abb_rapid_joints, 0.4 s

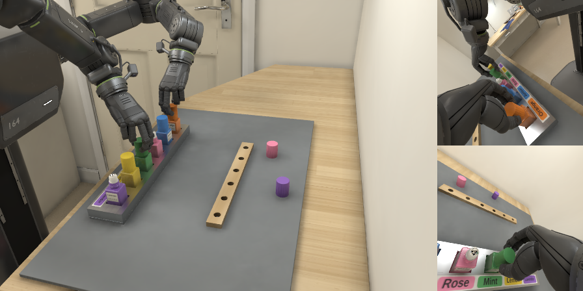R joints 137 8 -124 124 90 -72 135, 418 -32 96, 1 0 -100, 87 -49 1, 23, tips 11 20 104, 21 56 106, 5 55 105, -8 34 49, -18 34 44. L joints 113 59 -110 115 127 -59 -50, 419 152 97, 0 1 -100, 8 100 1, 19, tips 14 -23 104, 20 -55 105, 5 -56 105, -9 -34 48, -18 -35 44. Torso joints 576. Base. Camera 786 -661 499, -25 83 -51, 96 27 -3
T_ROB_R: MoveAbsJ [137.0,7.6,-124.2,123.6,90.4,-71.7,134.8], vmax, fine, tool0;
T_ROB_R: g_MoveTo 23.2;
T_ROB_R: Set_thumb [11.0,19.9,104.4];
T_ROB_R: Set_index [21.0,56.2,106.0];
T_ROB_R: Set_middle [5.4,55.3,105.3];
T_ROB_R: Set_ring [-8.1,34.4,48.6];
T_ROB_R: Set_little [-18.3,33.5,44.0];
T_ROB_L: MoveAbsJ [112.7,59.2,-110.1,115.1,126.9,-58.9,-49.6], vmax, fine, tool0;
T_ROB_L: g_MoveTo 19.3;
T_ROB_L: Set_thumb [13.9,-23.4,104.3];
T_ROB_L: Set_index [20.1,-55.2,105.2];
T_ROB_L: Set_middle [5.2,-55.5,104.8];
T_ROB_L: Set_ring [-8.6,-34.3,48.2];
T_ROB_L: Set_little [-18.1,-34.7,43.8];
Set_torso [575.8];
Set_base [0.0,0.0,0.0];

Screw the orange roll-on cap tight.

T_ROB_R: MoveAbsJ [137.1,7.5,-124.0,123.5,90.7,-71.9,134.7], vmax, fine, tool0;
T_ROB_R: g_MoveTo 35.6;
T_ROB_R: Set_thumb [12.1,14.6,104.5];
T_ROB_R: Set_index [21.0,63.6,106.0];
T_ROB_R: Set_middle [5.4,62.0,105.3];
T_ROB_R: Set_ring [-8.1,32.8,51.3];
T_ROB_R: Set_little [-18.2,34.0,46.2];
T_ROB_L: MoveAbsJ [111.0,45.9,-111.2,100.4,140.7,-81.2,-92.0], vmax, fine, tool0;
T_ROB_L: g_MoveTo 5.2;
T_ROB_L: Set_thumb [14.3,-29.0,102.8];
T_ROB_L: Set_index [19.6,-51.6,104.2];
T_ROB_L: Set_middle [5.4,-52.6,103.9];
T_ROB_L: Set_ring [-8.7,-34.9,47.6];
T_ROB_L: Set_little [-18.0,-34.7,43.1];
Set_base [0.1,0.1,0.0];
